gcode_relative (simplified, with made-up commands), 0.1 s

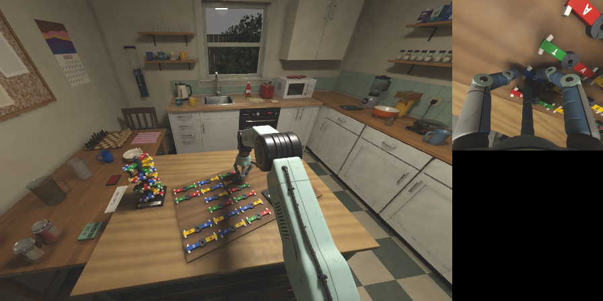R 602 -191 952, 0 0 -100, 0 100 0, 33, tips 0 -25 146, 21 13 146, -21 12 146. Base. Head -25 35. Camera 50 173 1573, 75 -35 -57, -42 -91 0

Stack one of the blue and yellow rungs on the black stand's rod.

G91 G1 X0.3 Y0.2 Z-4.6 A-0.2 B0.1 C-0.2 S33.0
